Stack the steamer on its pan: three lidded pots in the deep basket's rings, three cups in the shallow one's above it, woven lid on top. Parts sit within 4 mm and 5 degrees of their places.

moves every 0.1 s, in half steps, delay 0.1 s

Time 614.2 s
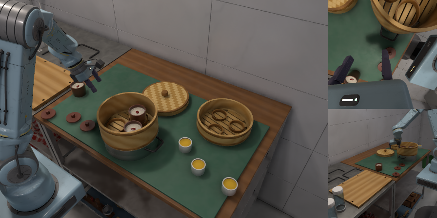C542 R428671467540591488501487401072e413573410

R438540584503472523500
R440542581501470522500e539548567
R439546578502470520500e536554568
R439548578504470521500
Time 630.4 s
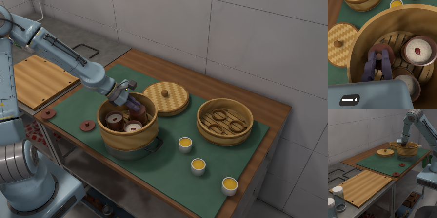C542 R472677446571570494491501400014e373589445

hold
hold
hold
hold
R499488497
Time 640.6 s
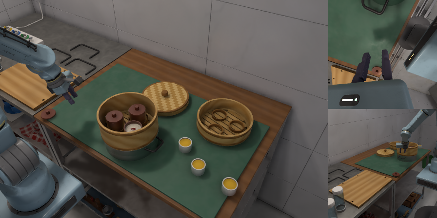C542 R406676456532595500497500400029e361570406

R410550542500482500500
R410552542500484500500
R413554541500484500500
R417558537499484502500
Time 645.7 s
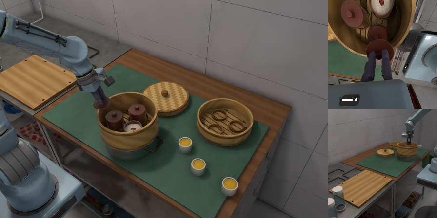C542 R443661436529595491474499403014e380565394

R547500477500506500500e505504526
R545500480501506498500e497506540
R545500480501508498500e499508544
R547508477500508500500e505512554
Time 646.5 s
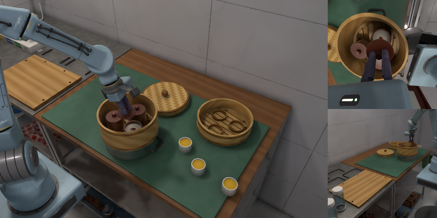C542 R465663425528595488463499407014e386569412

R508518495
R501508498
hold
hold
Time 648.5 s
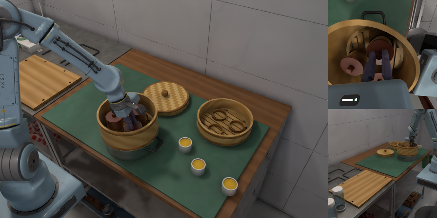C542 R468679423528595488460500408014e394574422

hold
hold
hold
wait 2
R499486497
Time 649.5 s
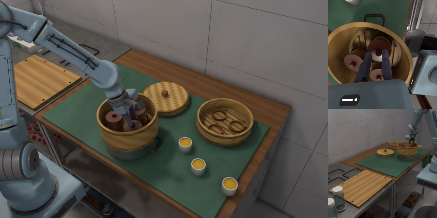C542 R468672422531595489464501407025e390571416

R508452486500486493500e489482437
R511460486500488493500
R509462485500490496500
R508464486500490496500e489492461
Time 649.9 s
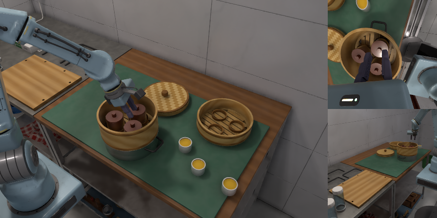C542 R470660419537593493475503403025e386567402

R518452485500484493500e481496473
R531436488500480488500e480498479
R544432493500478488500
R565442508501472487500
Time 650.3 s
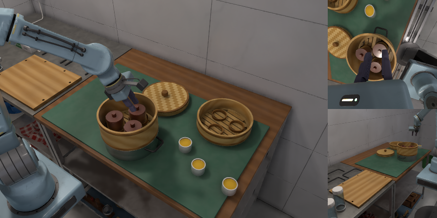C542 R474649416543590498486504401025e383565395

R583458524502470485500
R580480529501474487500e605504402
R566496535500478488500
R559508542500478488500
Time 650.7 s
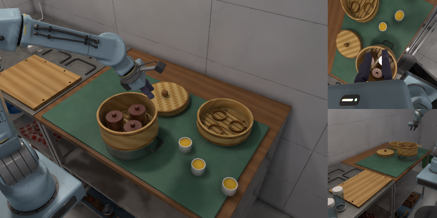C542 R489640420551586508507505400025e397565379

R563514547503476488500
R570522558501472487500
R575532570502470485500
R572540578502470485500
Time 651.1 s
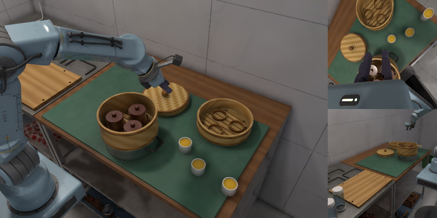C542 R503643430555581518526504404025e418570372

R569544579502472485500
R567548579501476487500
R563552577501484491500
R561554574500492496500
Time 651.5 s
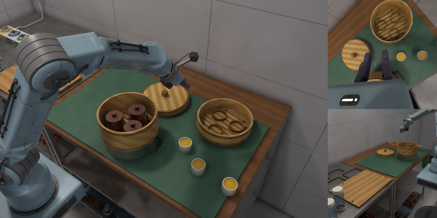C542 R519652447558575531545501411025e439580377

R560558571501496498500
R559564568501496498500
R561570562
R558574555501498498500
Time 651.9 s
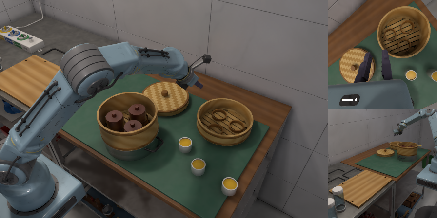C542 R532666463558574534550500413025e455594389

R553580548
R547584538501498498500
R535574523
R520554510501500498500e520540517
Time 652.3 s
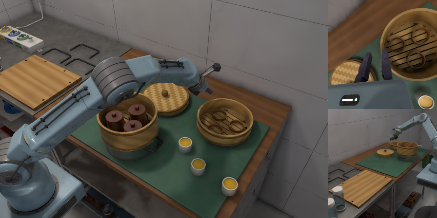C542 R544683474558574535551500414025e467610400

R508528502
R503512499
hold
hold
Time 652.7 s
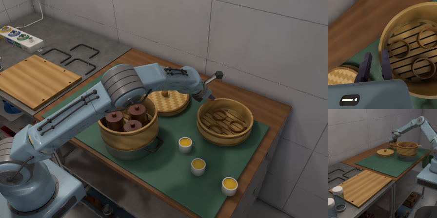C542 R546691476559573535551500414025e470616403

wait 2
R501510498
R499522497
R497534501
R498538503
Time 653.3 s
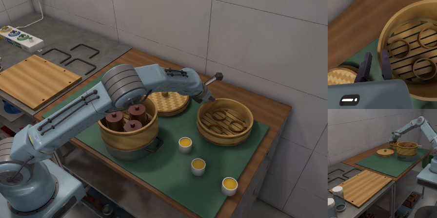C542 R546693475559573535551500414025e470617404

R497532505
R497522505
R498512503
R499508502
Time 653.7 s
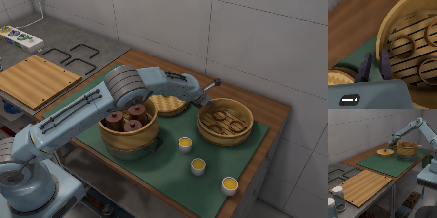C542 R546700476559573535551500414025e470619407

R499504502
hold
R500500500
R500500500500500500475
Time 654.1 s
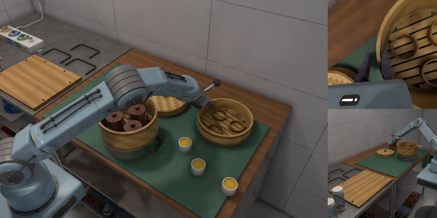C542 R546701477559573535551500414025e471620407

R500500500
R500500500
hold
hold
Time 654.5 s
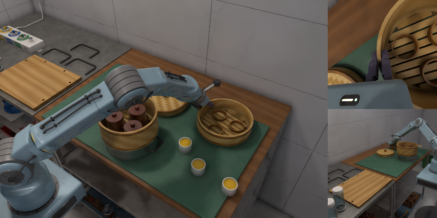C542 R546701476559573535551500414008e471620407

hold
hold
hold
R500482500500504500500
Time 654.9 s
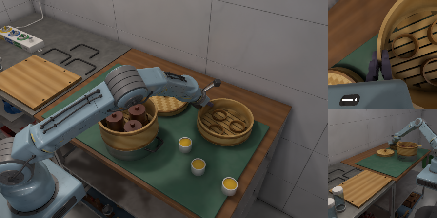C542 R546701476559573535551500414007e471620407

R498462499500510500500
R493430496498516499500
R485406494497520498500e469446498
R474394494498524499500e457434498
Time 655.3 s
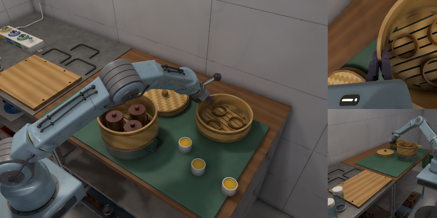C542 R545691476561573530543500410007e468615407

R462396489498524499500
R446404489498524499500
R435408484498526499500
R423420484496526500500
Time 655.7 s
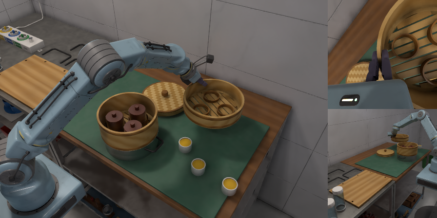C542 R535669474566573518525500403007e457600407

R413432483496526500500
R403444479498526499500
R398456479498526499500e427448494
R394466479497526501500
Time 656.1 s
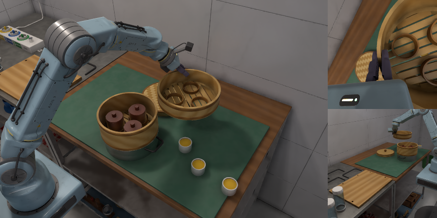C542 R516655470568573504505500400007e440586407

R392478478497524501500
R388486477498526499500
R388496477496526500500
R393508480497524501500
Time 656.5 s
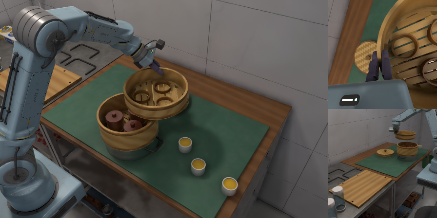C542 R492651465568573490486500401007e425577406

R400516480497524501500
R428520485497518501500
R458522492497510501500
R483514497497506501500
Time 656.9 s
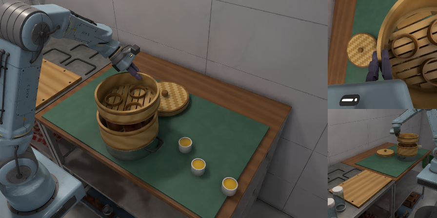C542 R474654462565573480471499404007e416573407

R494506499
hold
hold
hold
R500514500
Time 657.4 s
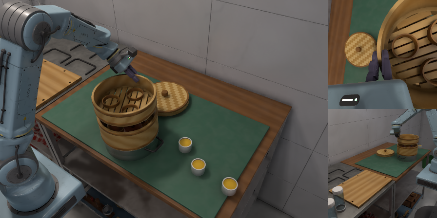C542 R473655461565573478469499405007e416574408

R500528500499498502500
R500534500
R498530499
R498522499
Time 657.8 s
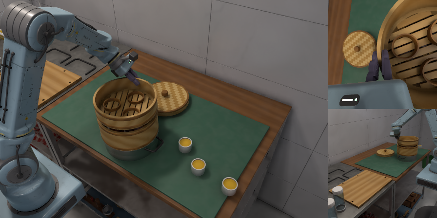C542 R473660461565573479470499405007e418575410

R500512500
R501504498
hold
hold
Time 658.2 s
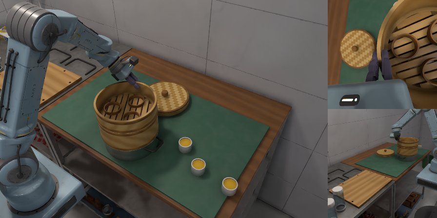C542 R473664461565573479470499405007e419576411

hold
R500500500500500500516
Re507502497
hold
R500502500
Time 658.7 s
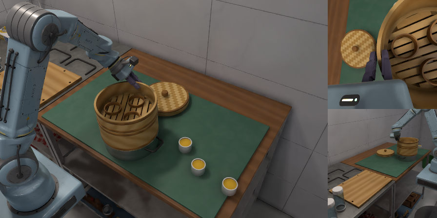C542 R473664461565573479470499405018e420576411

hold
hold
hold
R499496497
R499492495
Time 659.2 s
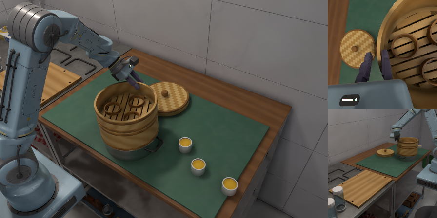C542 R473664461565573479470499405023e420576411

R497482493
R500472493
R512458479
R529448464500498500540
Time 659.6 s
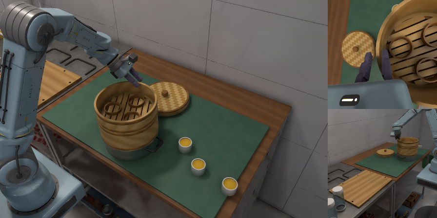C542 R473659459565573479470499404023e418574409

R546452443
R557464427500498500500
R564478420500498500500
R565488415502498501500
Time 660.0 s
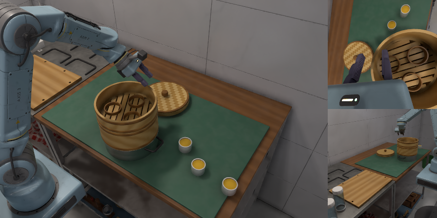C542 R483650446565573480472499404049e413570399

R565498415502496501500
R567504414
R565512418500498500500
R564522420500496500500
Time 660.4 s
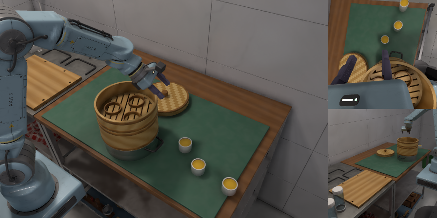C542 R498650428565574482474500404063e412569392

R563530419
R562538420502498501500e543512475
R557548427
R555558428500498500500
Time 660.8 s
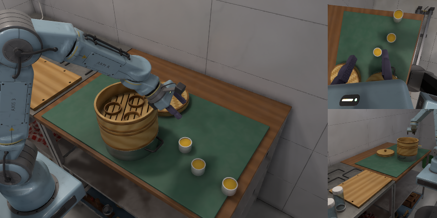C542 R511657410565574484476500403063e419571387

R548568440499496502500
R543576444500496500500
R537588454500496500500
R528596465e575544484
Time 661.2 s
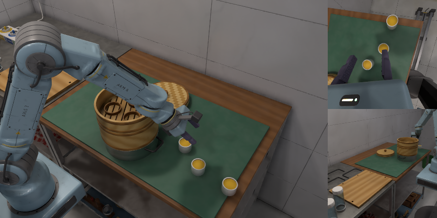C542 R521673397565575485478500402063e432576384

R519596476500498500500e575548475
R512590484502498501500
R506566494
R504544498500498500500
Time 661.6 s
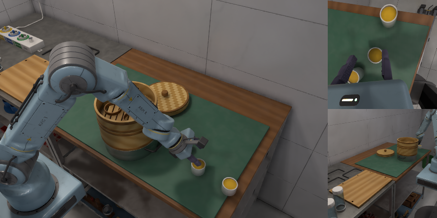C542 R525693392564576486479500402063e448586381

R500520500
R500506500
hold
hold
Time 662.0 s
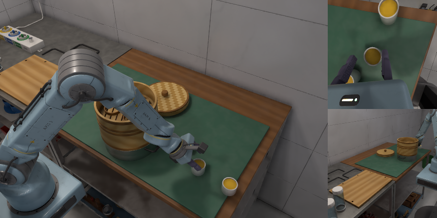C542 R525697392564575487480500402063e452590379

hold
R500510500
R499520502
R499530502
R501534503501500498500
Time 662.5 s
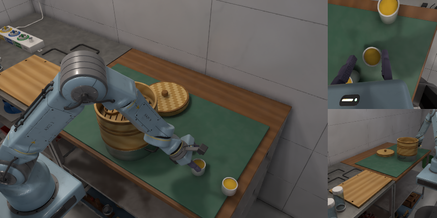C542 R525699392564576487480500402063e454591379

R502530504
R501520505
R500512504
R501508503
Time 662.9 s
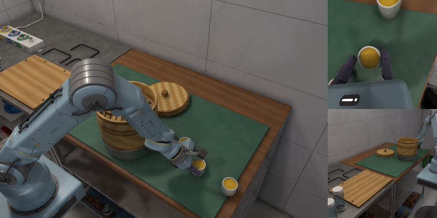C542 R525705393565575487480500402063e458596378

hold
hold
R500500500500500500476
hold
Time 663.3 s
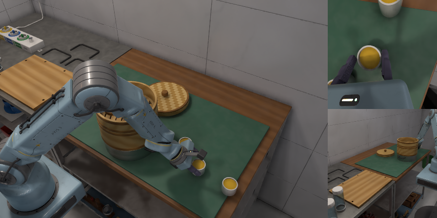C542 R525706393565575487480500402063e459597378

hold
hold
hold
hold
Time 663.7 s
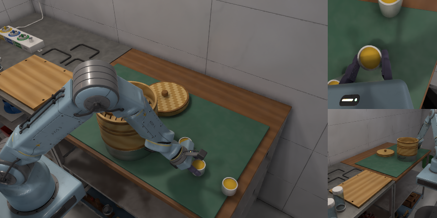C542 R525706393565575487480500402049e459597378

hold
hold
R500486500
R499468502500498500500
R496438502500496500500
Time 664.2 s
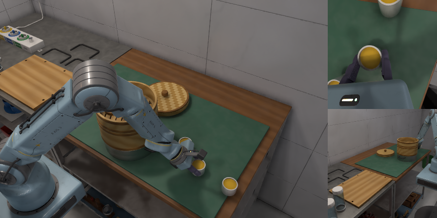C542 R525705393565575487480500402048e458596378

R495414504500494500500
R489400510500492500500
R483398518500492500500
R476400525500492500500e415444521
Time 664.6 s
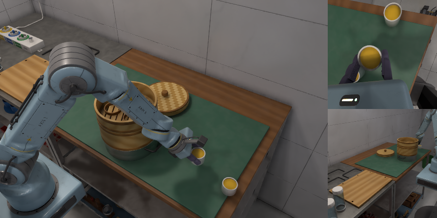C542 R524688394565575490485500401048e446585381

R467404532500490500500e417452511
R459412538500490500500e418458505
R450420545500492500500e422464502
R444430551500492500500e426470500
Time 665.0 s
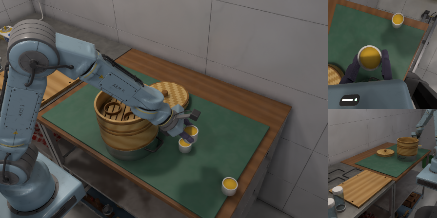C542 R517668401566575495492500400048e427574384

R439438555500492500500
R434448560499490502500
R431456566499490502500
R427464568500492500500
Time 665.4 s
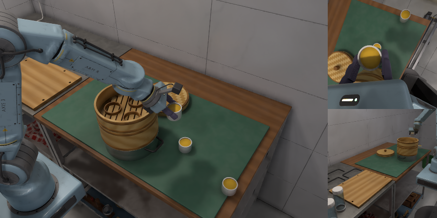C542 R504654413566575499499500400048e411568384

R427472568500492500500
R426480570500490500500
R424488569502490501500
R425498567502492501500
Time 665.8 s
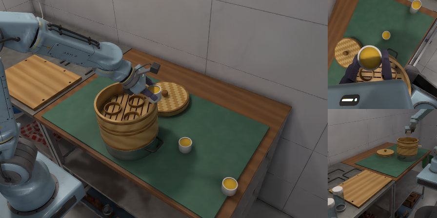C542 R488647428566575503506499400048e399565386

R433508562500492500500
R452516546
R473518526500496500500
R490512508
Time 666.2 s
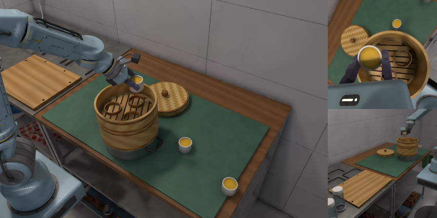C542 R474648441566575507511500401048e395565387

R498504503
hold
R500500500
hold
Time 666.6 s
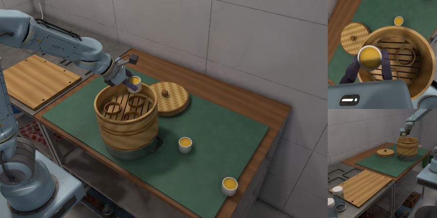C542 R472650443566575508512500401048e395565388

hold
hold
R500514500
R501532498500502500500
R503550499
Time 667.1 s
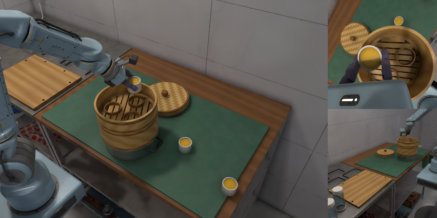C542 R472651442566575508512500401048e396565388

R500562500
R500554500
R500536500
R498520499
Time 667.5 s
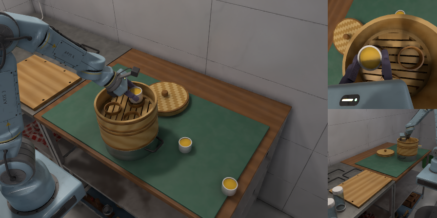C542 R473663442566575507511500401048e405567392

R500512500
hold
hold
R498500499
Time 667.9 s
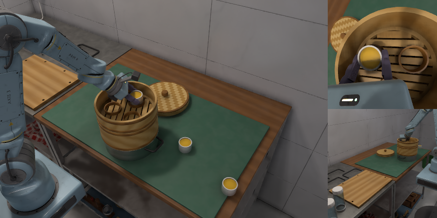C542 R473666442566575507511500401048e408568393

hold
R500500500500500500510
hold
hold
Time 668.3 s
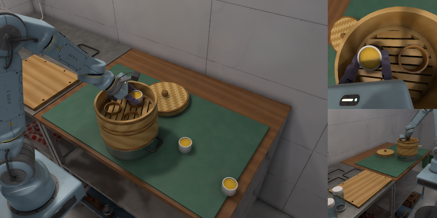C542 R473666442566575507511500401054e407568393

hold
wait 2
R499488497
R502470492
R511446486500506500500
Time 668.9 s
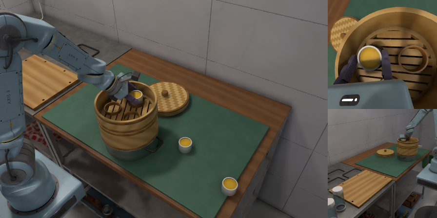C542 R473665442566575507511500401059e407567393

R522432478499512497504
R545446459499516497500
R567470438499518497500
R581496427499520495500
